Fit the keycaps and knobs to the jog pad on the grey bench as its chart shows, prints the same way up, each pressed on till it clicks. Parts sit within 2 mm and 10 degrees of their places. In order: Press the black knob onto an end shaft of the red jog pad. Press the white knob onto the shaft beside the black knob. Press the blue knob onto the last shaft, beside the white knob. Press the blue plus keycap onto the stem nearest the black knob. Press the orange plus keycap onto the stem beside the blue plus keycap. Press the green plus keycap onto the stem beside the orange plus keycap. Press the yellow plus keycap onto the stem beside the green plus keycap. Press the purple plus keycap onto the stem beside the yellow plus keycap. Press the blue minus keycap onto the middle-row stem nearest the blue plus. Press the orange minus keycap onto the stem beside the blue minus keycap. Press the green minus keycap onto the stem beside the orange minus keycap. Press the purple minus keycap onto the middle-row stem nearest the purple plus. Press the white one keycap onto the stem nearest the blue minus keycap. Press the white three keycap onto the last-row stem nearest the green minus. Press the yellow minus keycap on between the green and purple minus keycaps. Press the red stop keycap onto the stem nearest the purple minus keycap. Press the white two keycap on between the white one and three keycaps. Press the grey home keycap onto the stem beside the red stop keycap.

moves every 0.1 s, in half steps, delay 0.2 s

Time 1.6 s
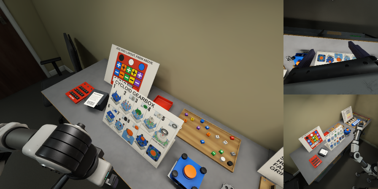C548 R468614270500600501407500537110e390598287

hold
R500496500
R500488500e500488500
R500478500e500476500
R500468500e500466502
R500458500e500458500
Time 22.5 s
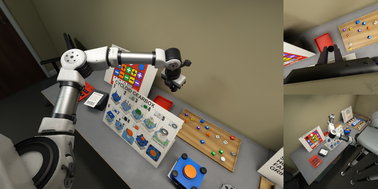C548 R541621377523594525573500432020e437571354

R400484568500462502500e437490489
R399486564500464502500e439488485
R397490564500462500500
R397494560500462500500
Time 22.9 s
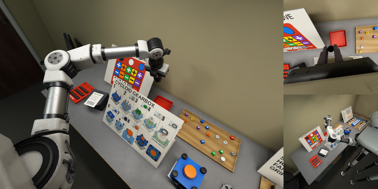C548 R520617391516594530589500454020e423571352

R395498558500462500500
R393502556500462502500e446522492
R391506554500462502500e448530494
R390510551500462500500
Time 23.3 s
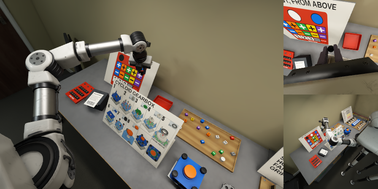C548 R498616404507594534598500481020e411571349

R390512547500460500500
R390518543500460500500
R390524543500462502500
R388528541500462502500
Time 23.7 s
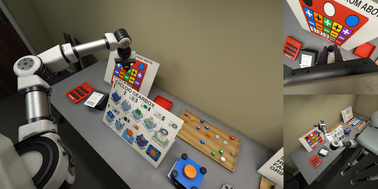C548 R475619414497594534600499510020e400574345

R389532537500462500500
R391536533500462500500
R391540531500464500500
R391544529500464502500
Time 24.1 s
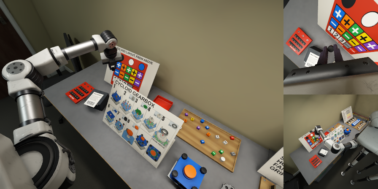C548 R451626423488594532593500537020e392576342

R391548529500464502500
R391550527500468500500
R390556525500470500500
R390560523500472500500
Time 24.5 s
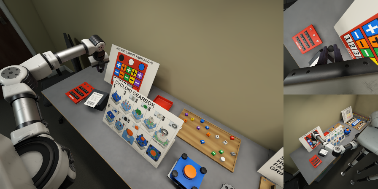C548 R428636429480594527581500559020e386581339

R392564522500474500500
R400564520502478502500
R408562517502484502500
R425560514500490500500
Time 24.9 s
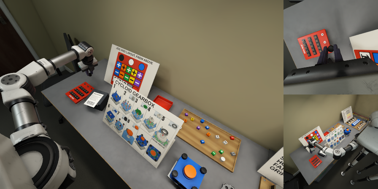C548 R406649434475594523568500573020e382589338

R439556511500494500500
R463548507
R482538503
R494528502
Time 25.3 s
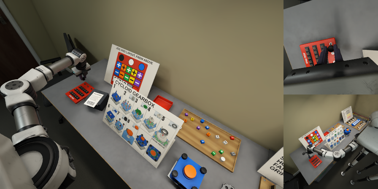C548 R393660436474594522564500577020e381595337

R498518500
hold
hold
hold
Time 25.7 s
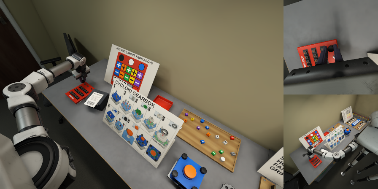C548 R392665436474594522564500577020e380598337

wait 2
R502506504
R502512506
R502516504
R500514500
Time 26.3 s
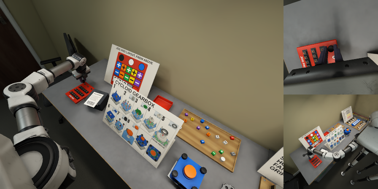C548 R392666437474594522564500577020e381598338

R500514500
R498516500
R500518500
R500524500
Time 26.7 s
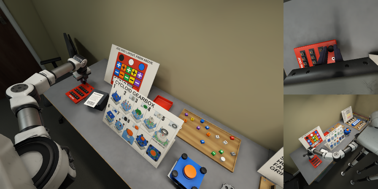C548 R392668437474594522564500577020e381599338

R500532500
R500540500
R498542502
R498526502
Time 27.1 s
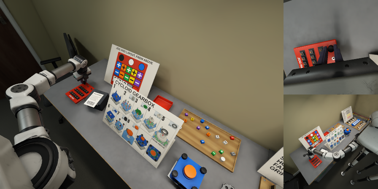C548 R392670437473594523564500577021e382601338

R500504500
R500486500
R500484500
R500484500
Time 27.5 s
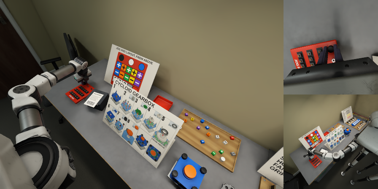C548 R392672437474594522564500577020e381601338

hold
hold
hold
R500502500
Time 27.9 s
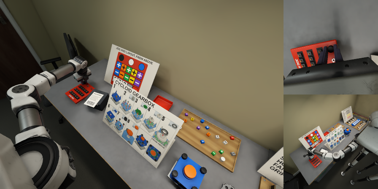C548 R392671437474594522564500577020e381601338

R500508500500500500510
R500508500500500500508
hold
hold
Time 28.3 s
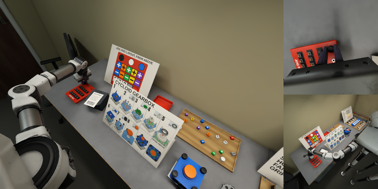C548 R392672437474594522564500577020e382601339

hold
hold
R500496500
R502468500
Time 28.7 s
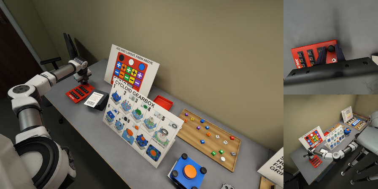C548 R392672437474594522564500577028e381601338

R508438497500502500500
R535418491500506500500
R566414483498512498500
R590422477496522496500
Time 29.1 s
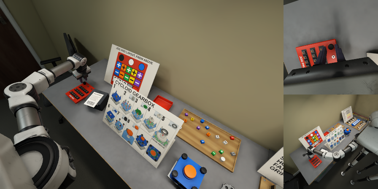C548 R395661436474594523566500575028e381595337

R599432472494528496500e504468498
R603438468494532496500e506474500
R605442468494536496500
R605448466492536495500
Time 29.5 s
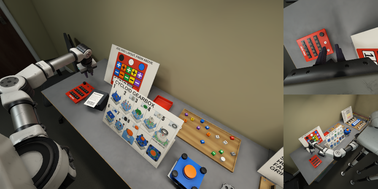C548 R415645430481595524579500562028e381587337

R607450466492536495500
R609452465492534495500
R609452463492534495500
R609454461492532497500
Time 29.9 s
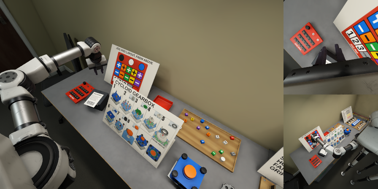C548 R438635423490597523592500539028e386582339

R612458459492532497500
R612458457492532497500
R612460455492532497500
R612462453494530500500
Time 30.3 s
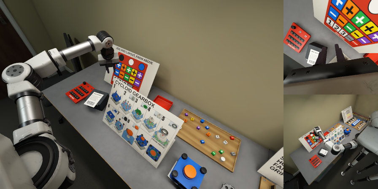C548 R461625414497598519599500517028e394578344

R612464453494530500500
R612466451492530499500
R612468451492530499500
R612468449494530502500
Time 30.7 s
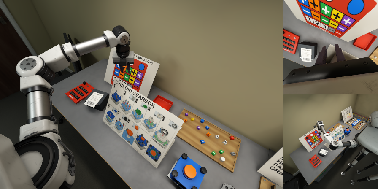C548 R485618404501599514600500494028e407574349

R613472447494530502500
R613474443492532501500e587498517
R611476443492532501500
R609480442494530502500
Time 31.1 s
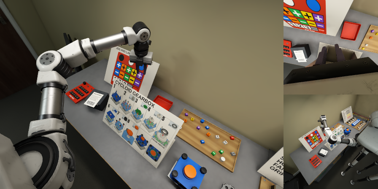C548 R509611392502600509596500472028e425571353

R609482440494530502500
R609484436494528502500
R612488435496526502500
R610492430496524502500
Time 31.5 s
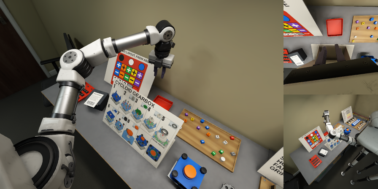C548 R532607379502600503588500452028e445570353

R610496428496522502500
R608502424498516502500
R608506422498512502500
R607512418500508502500
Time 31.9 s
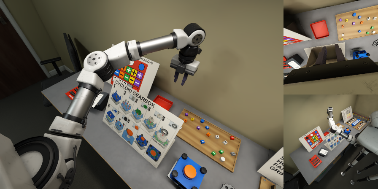C548 R555606364500600500579500439028e468570348

R603518414500504500500
R597528411
R591534409
R586542406
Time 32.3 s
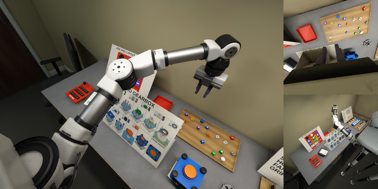C548 R577610346500600500577500436028e489572338

R582550404
R574562404
R566570405
R557580408
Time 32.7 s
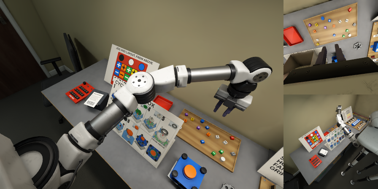C548 R594620326500600500577500436028e504578326

R553586412500500500500
R543596419
R536604429
R524604450
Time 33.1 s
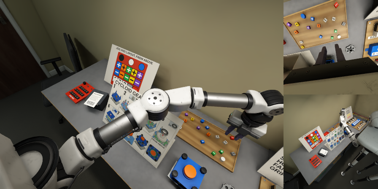C548 R605638307499600500577500436028e515587315

R515594467
R505572484
R502550494
R500530498
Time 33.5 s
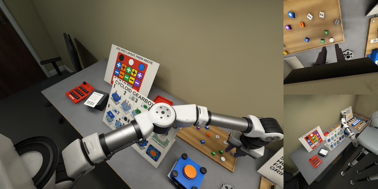C548 R608658299500600500577500436028e518597311

R500518500
hold
R500502502
hold
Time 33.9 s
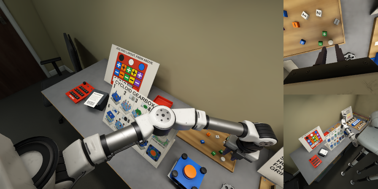C548 R608662299500600500577500436028e519599311

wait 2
Re502482496
R500500498e503468492
Re501468492
Re501468490
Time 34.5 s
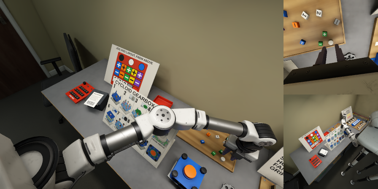C548 R608663299500600500577500436028e519596310

Re505470486
Re503472486
hold
hold
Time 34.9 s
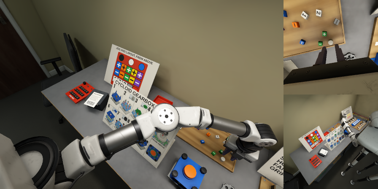C548 R609662299500600500577500436028e519590307

hold
R500514500
R500528500
R500542500
